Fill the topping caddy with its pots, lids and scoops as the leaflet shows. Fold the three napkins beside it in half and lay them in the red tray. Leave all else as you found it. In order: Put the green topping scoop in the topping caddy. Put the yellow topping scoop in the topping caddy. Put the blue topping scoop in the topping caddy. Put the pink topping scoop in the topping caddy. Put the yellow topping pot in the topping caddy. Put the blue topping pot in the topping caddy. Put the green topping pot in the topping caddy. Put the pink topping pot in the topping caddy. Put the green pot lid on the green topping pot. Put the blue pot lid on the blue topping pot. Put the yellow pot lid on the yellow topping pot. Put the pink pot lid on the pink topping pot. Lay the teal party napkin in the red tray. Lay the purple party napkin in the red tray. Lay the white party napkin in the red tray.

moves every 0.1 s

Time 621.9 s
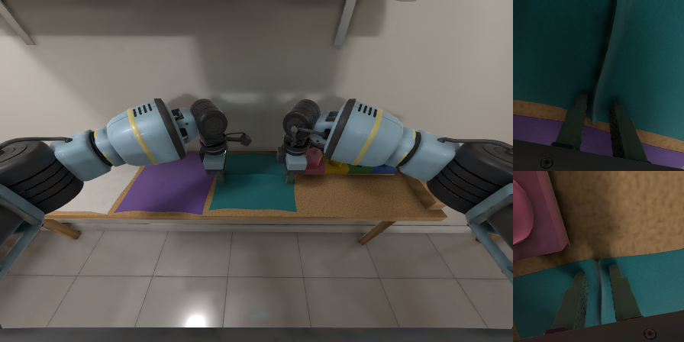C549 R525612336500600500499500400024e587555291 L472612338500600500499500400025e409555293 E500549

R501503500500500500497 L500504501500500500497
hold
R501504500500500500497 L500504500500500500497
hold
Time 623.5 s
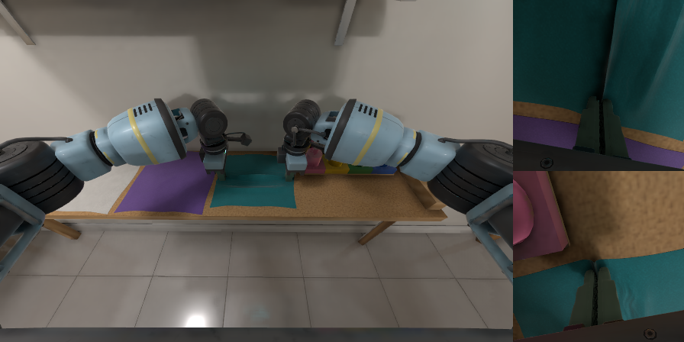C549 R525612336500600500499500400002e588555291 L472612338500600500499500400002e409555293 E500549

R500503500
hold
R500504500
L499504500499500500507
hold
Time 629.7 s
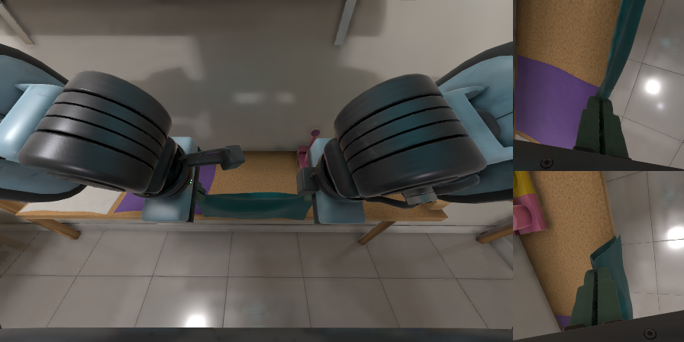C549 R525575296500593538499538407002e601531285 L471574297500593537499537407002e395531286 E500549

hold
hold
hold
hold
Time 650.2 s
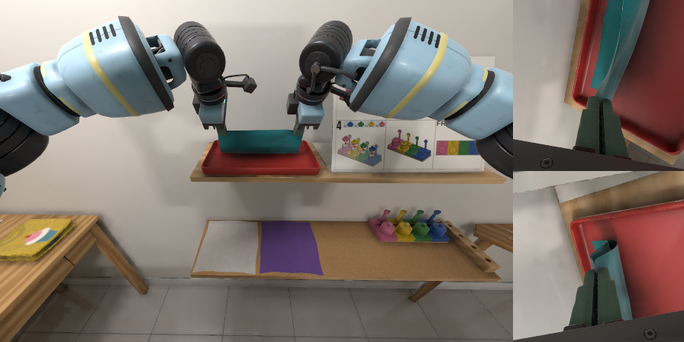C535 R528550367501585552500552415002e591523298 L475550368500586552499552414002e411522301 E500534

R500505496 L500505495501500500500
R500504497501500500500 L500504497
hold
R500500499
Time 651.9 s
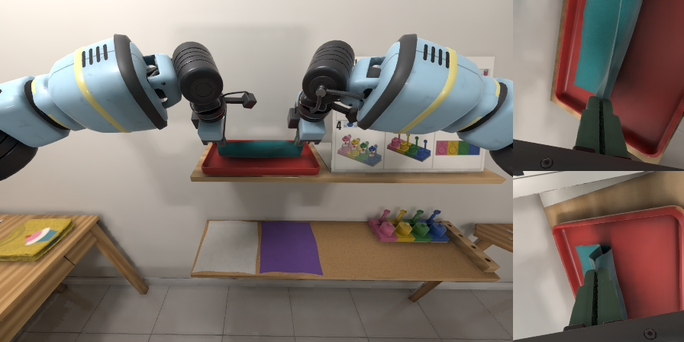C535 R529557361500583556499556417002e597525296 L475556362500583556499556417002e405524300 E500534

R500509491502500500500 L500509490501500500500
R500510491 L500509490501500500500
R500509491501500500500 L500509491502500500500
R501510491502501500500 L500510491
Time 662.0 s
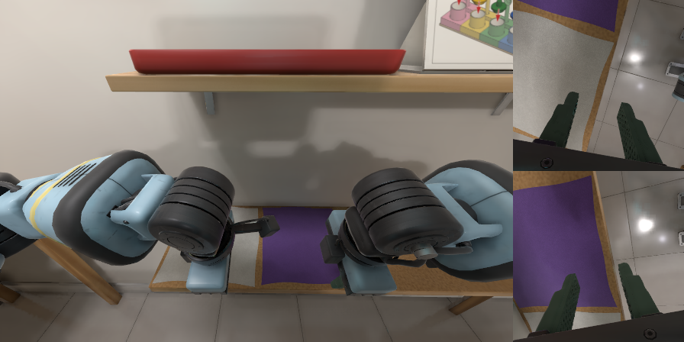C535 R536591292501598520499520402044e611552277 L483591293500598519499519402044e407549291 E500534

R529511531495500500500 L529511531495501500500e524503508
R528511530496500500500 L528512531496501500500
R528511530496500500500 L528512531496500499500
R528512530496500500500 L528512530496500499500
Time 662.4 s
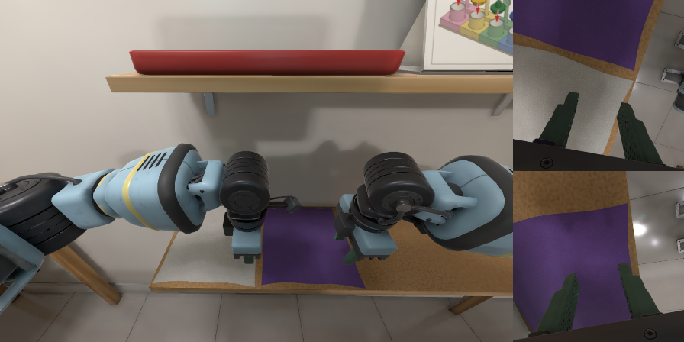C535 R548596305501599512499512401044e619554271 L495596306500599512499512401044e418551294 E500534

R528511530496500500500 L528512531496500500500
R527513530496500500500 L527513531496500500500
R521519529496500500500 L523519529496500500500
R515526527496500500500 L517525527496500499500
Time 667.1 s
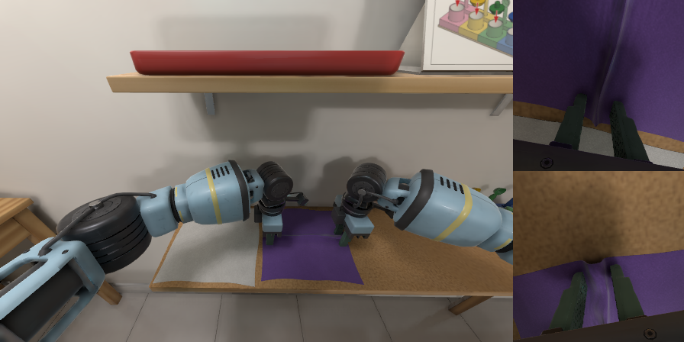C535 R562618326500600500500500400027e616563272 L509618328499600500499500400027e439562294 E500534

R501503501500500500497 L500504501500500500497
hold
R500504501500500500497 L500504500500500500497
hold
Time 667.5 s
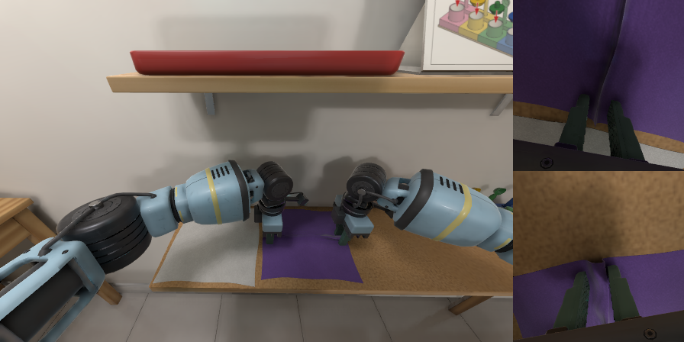C535 R562618326501600500500500400022e616563272 L509618328499600500499500400022e439562294 E500534

R501503500500500500497 L500504500500500500497
hold
R501503501500500500497 L499503501500500500497
hold
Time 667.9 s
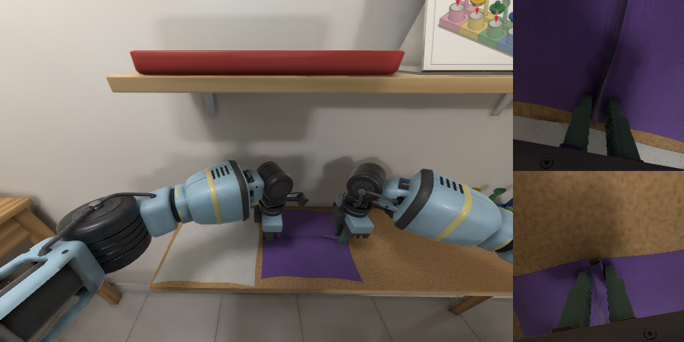C535 R562618326500600500500500400017e616563272 L509618328499600500499500400016e439562294 E500534

R500504500500500500497 L500504501500500500497
hold
R500503500500500500497 L500504500500500500497
hold
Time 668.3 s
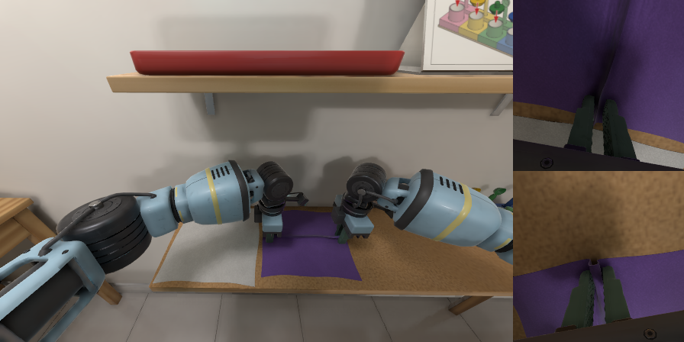C535 R562618326501600500500500400012e616563272 L509618328499600500498500400011e439562294 E500534

R501504501500500500497 L499504500500500500497
hold
L500503501500500500497
R500503500 L500504501
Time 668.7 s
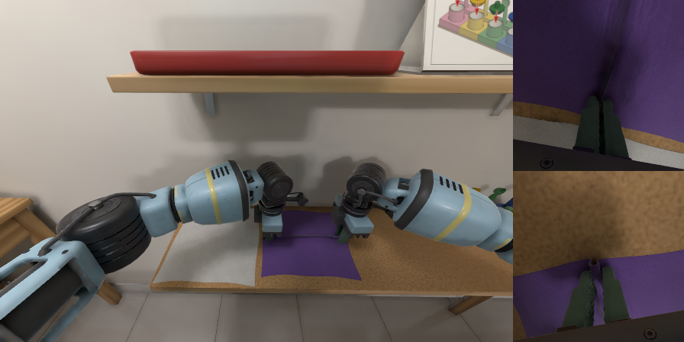C535 R562618326501600500500500400011e616563272 L509618328499600500498500400002e439562294 E500534

hold
hold
R501504500
hold
L500503500
hold
R500503500
L500504500
hold
hold
R501504500
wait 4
R500503500
hold
hold
R501503500500500500496 L500503500500499500497
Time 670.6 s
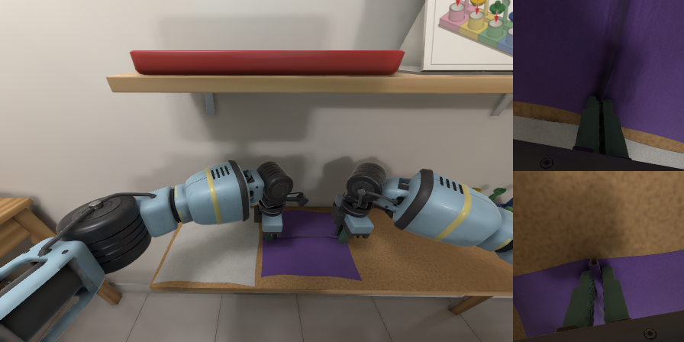C535 R561618326501600500500500400011e616563272 L509618328499600500498500400002e439562294 E500534

hold
hold
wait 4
R500501500 L500501500
R500498500 L500499500
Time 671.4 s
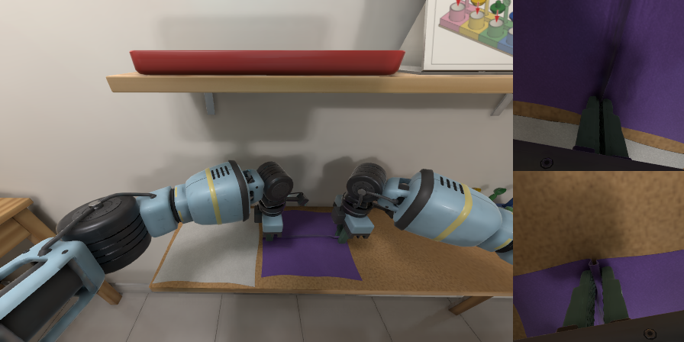C535 R561618326501600500500500400010e616563272 L509618328499600500499500400002e439562294 E500534

R500494500 L499495500
R501490500 L499490500500500499500
R501487500500501501500 L500487500
R500486500 L500486500
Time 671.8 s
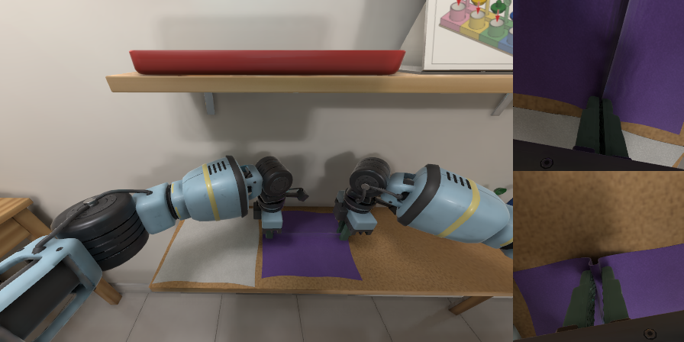C535 R562614326500600500499500400010e617562272 L508614328500600500499500400002e438561294 E500534

R500485500 L500485500
R500486500 L500485500499500500500
R500487500 L500487500
R500489500 L500489500
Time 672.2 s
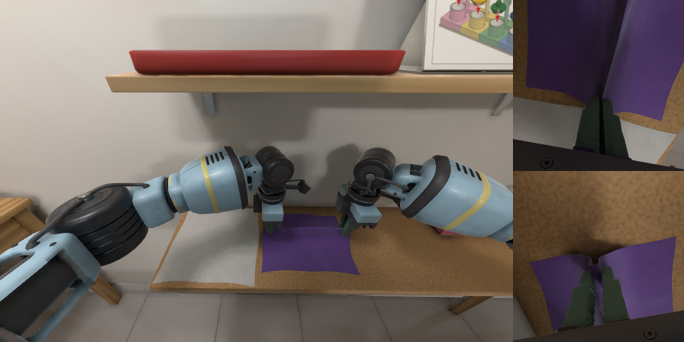C535 R562608326500600500499500400010e617559272 L509608328500600500499500400002e438558295 E500534

R500492500 L500492500
R500494500 L500494500
L500497500
R500499500
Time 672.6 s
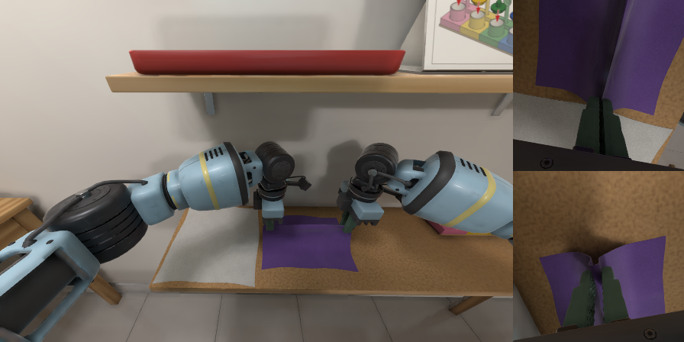C535 R562606326500600500499500400010e617558272 L509605328500600500499500400002e438556295 E500534

hold
hold
hold
hold
L500499499
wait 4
R500496500502500500500 L500496500501500500500
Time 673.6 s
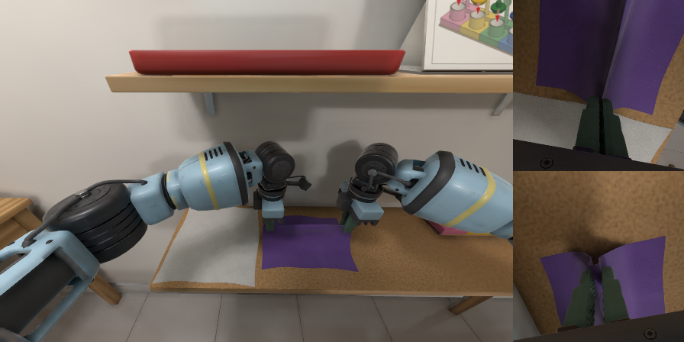C535 R562606326500600500499500400010e617558272 L509605327500600500499500400002e438556295 E500534

R500491499503500500500 L500491499502500500500
R500485497503500500500 L500485498504500500500
R499481496504500500500 L500481497505500500500
R499476495506500500500 L500477494506500500500
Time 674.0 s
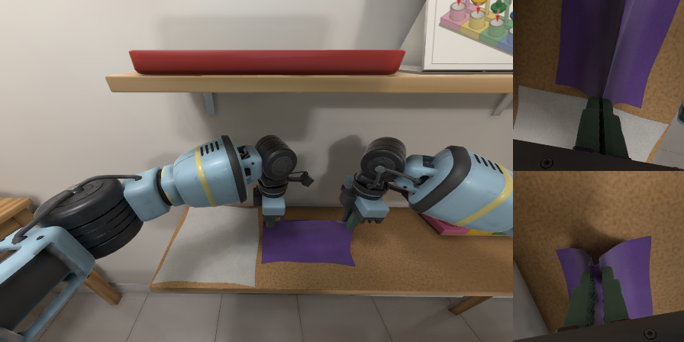C535 R561600325500600505499505400010e618556271 L509599327501600505499505400002e437553295 E500534

R500474492507499500500 L500475491507500501500
R500477486508499500500 L500476486508500501500e491484500
R500480481509500500500 L499481481509500500500e489486500
R498485477508500500500 L497485477508501500500
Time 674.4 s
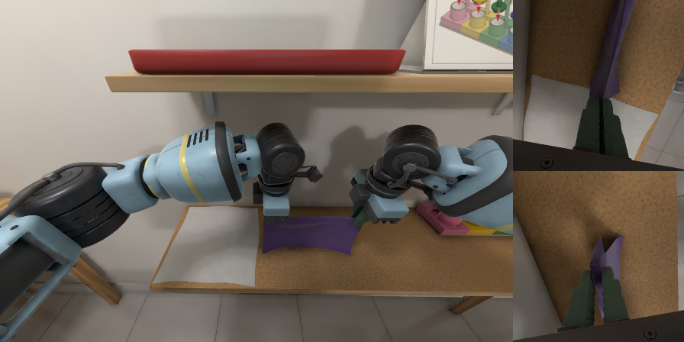C535 R561591321500599515500515401010e623552267 L508590322500599515499515401002e433547295 E500534

R495488476507500500500 L495488475507500500500
R492490476505500500500 L492491474505500500500
R490492475503500500500 L490492475503500500500
R487493475502500500500 L487493476502500501500e486484498
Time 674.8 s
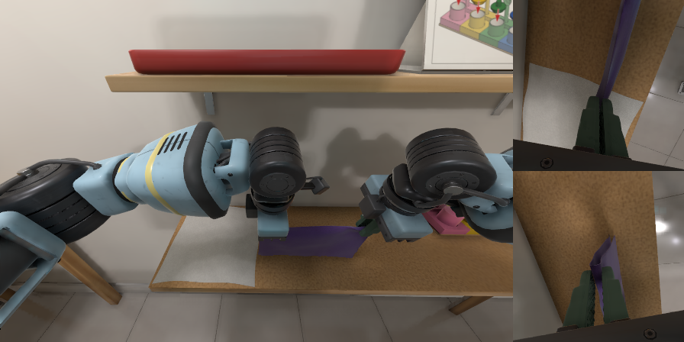C535 R558585309500597525500525403010e626551263 L505585310501597525499525403002e428545295 E500534

R485494476502500500500 L485494476502500501500e484478497
R482494478502500500500e493493508 L482494478502500500500
R479496481 L479496480
R476496484501500500500 L476496483501500500500e477493495
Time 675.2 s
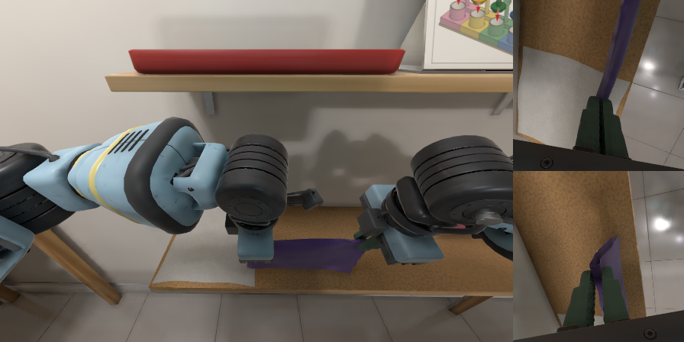C535 R550583300500596529499529404010e623549266 L498582301501596528499528404002e421539294 E500534

R475497484 L475497484e476486493
R475496484501500500500e482485517 L475497484e476486493
R475497484e482481516 L475496484
R475497485e478485517 L475497484501500500500
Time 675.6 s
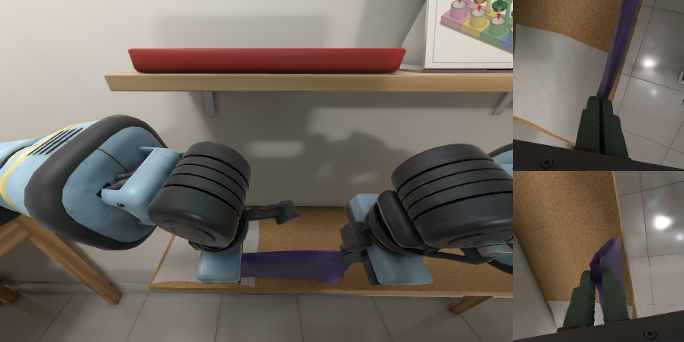C535 R540581293500595530499530405010e615544274 L487581294501596529499529404002e410534291 E500535

R475497485500500500500e476485517 L475497485
R478497486501500500500e479483514 L478497487
R482497488e483484510 L482497489
R487498491 L486498491501500501500
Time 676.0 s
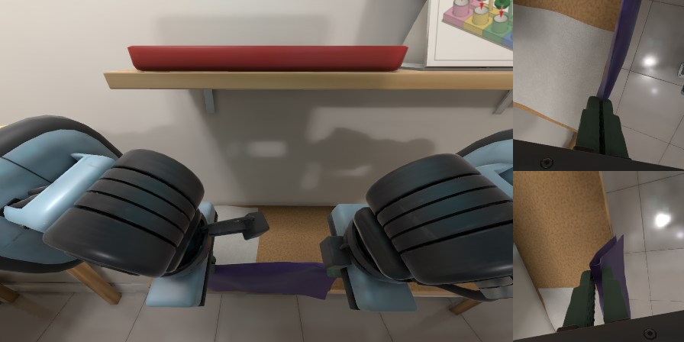C535 R530579287500595531499531405010e606537280 L478579288501595530499530405002e401534287 E500535

R490499495 L491499494
R495500497 L495501497
hold
R500500500
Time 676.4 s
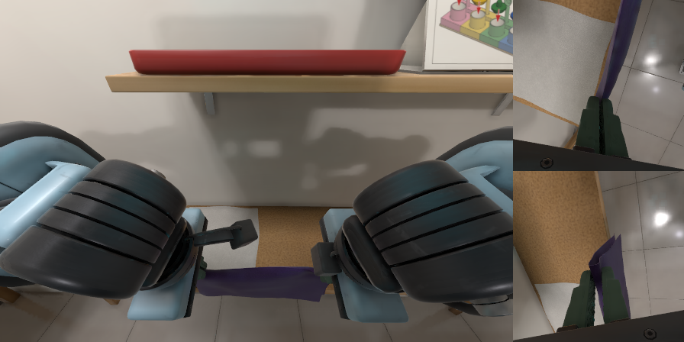C535 R528579285500595531499531405010e603536282 L475579287500595531499531405002e399534286 E500534

hold
hold
hold
hold
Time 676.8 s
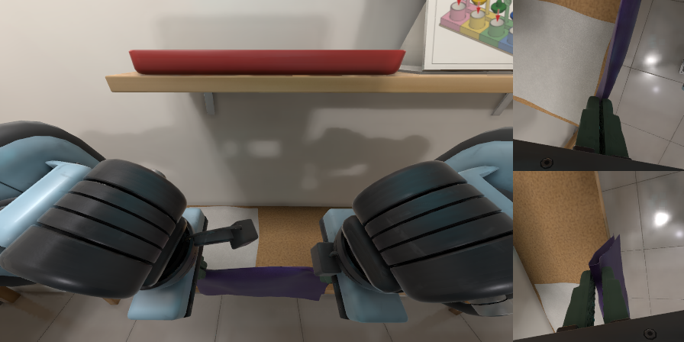C535 R528580285500595531499531405010e603536282 L475579287500595531499531405002e399534286 E500534

R500499500 L500499500
R500497500 L500497500
R500492500501500500500e499502501 L500492500e501501501
R500487500e498500501 L500487500e502498501
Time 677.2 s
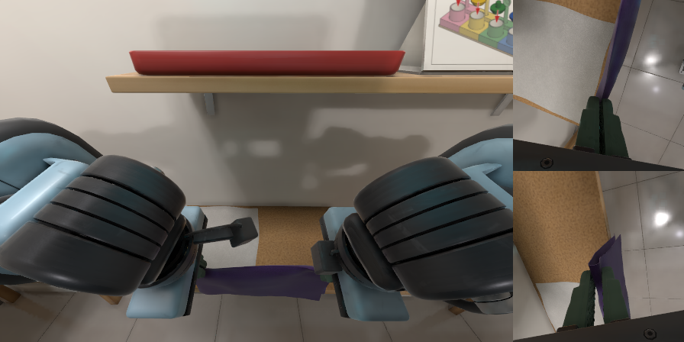C535 R528579286500595531499531405010e603536282 L475578287500595531499531405002e399534286 E500535

R500483500e498493499 L500483500e502493499
R500479500e498488499 L500479500e501487498
R500474500e498486499 L500474500501500500500e502484497
R500475500e498486499 L500475500e501484498
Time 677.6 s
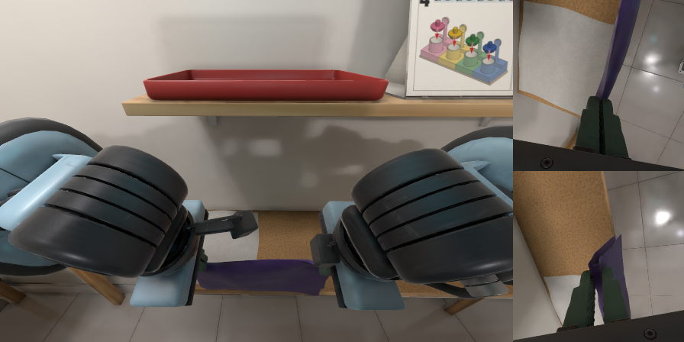C535 R527578288500595532499532405010e602540284 L475578289500595531499531405002e400536288 E500534

R500477500e499484498 L500478500e500483498
R500482500e500485498 L500482500e500485497
R500482500501500500500e500485497 L500482500e500485497
R500479500e500483497 L500479500e500482497
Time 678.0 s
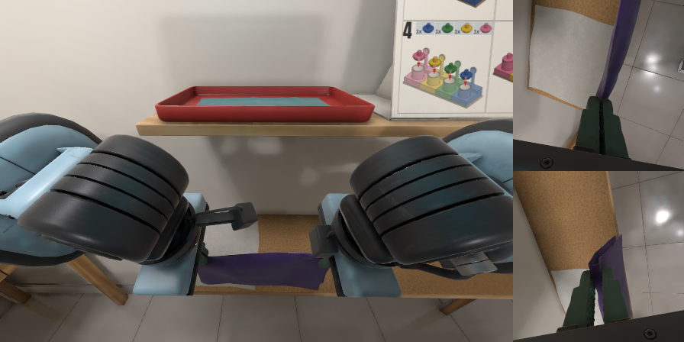C535 R528577290500595532499532405010e601542286 L475576291500595532498532405002e400539289 E500535

R500477500e500480496 L500476500e500479496
R500477500e500479496 L500476500e499479496
R500478500e500481496 L500479500501500500500e499480496
R500480500e500481495 L500480500e499481495
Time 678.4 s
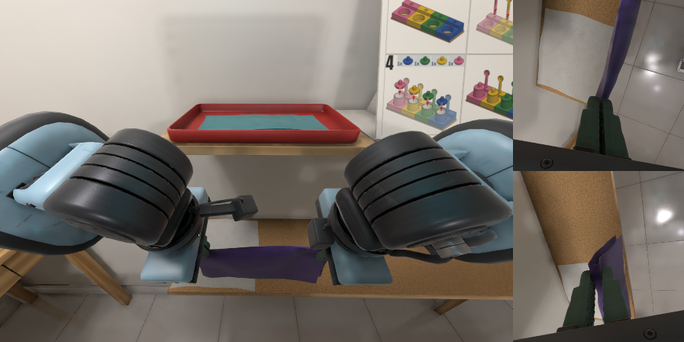C535 R528577293500595533499533405010e601543287 L475576294500595532499532405002e400539290 E500534

R500478500e501479494 L500479500e499479494
R500475500501500500500e501476493 L500475500e499477493
R500476499e501476492 L500476499e499476492
R500476499e501476491 L500476499e499476491
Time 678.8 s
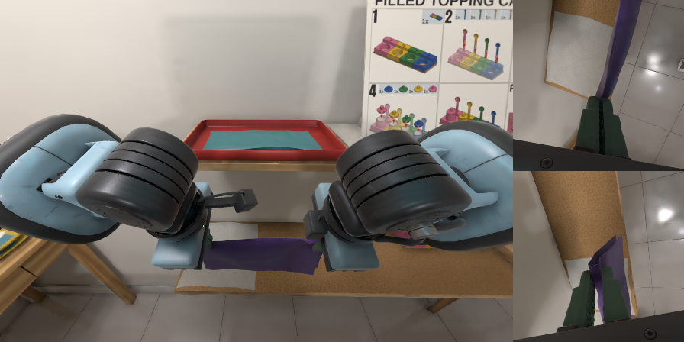C535 R528578298500594533499533406010e602546289 L475578300500595533499533405002e400542293 E500535

R500476500e502476490 L500476500e498476490
R500477500e502476489 L500477500e498476489
R500480500e502478488 L500479500501500500500e498478488
R500479500e502478486 L500479499e499479487
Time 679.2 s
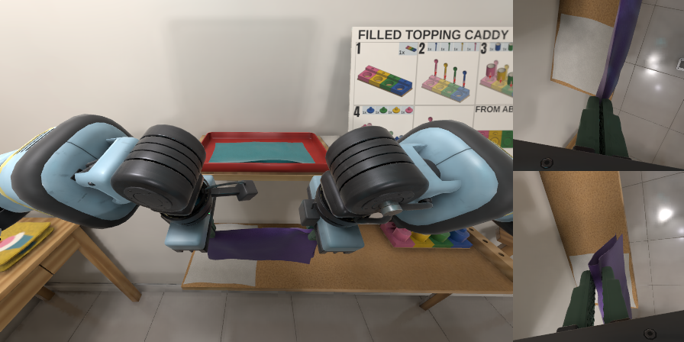C535 R528580306500594533499533406010e602547292 L475580307500594533499533406002e399543296 E500535

R500479500e502478484 L500480499500500500500e499480485
R500483500e502480483 L500484500e499482483
R500489500499500500500e502483481 L500489501499500500500e499485482
Re501492486 L500495501e499494487
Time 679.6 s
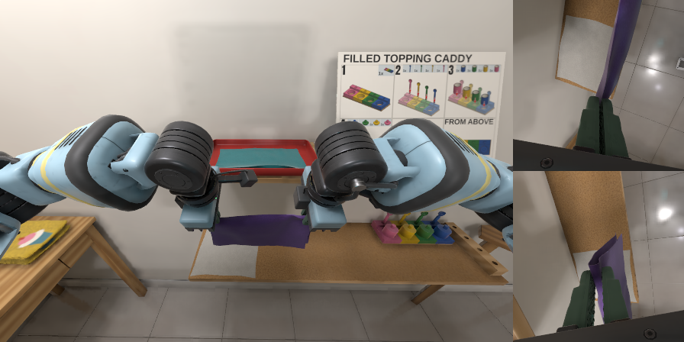C535 R528583316500594533499533406010e603548295 L475582317500594533499533406002e399545299 E500534

R500501501499500500500 L500500501498500500500e500502495
R500504501498500500500 L500504501e500507501
L500499501
R500495500
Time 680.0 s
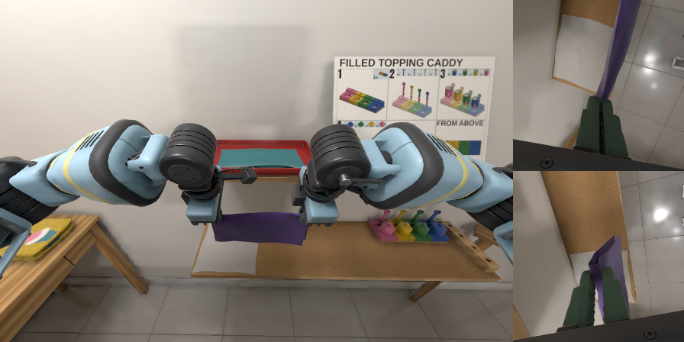C535 R528586321500595531499531405010e603550298 L475585322500595530499530405002e399549302 E500535

hold
hold
hold
hold
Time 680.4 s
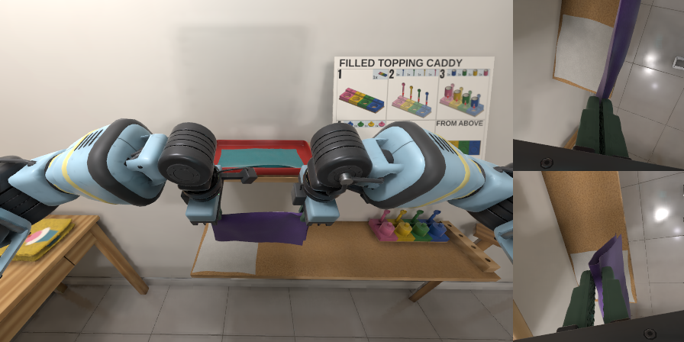C535 R528585321500595531499531405010e603550298 L475585322500595531499531405002e399549302 E500534

hold
hold
hold
hold
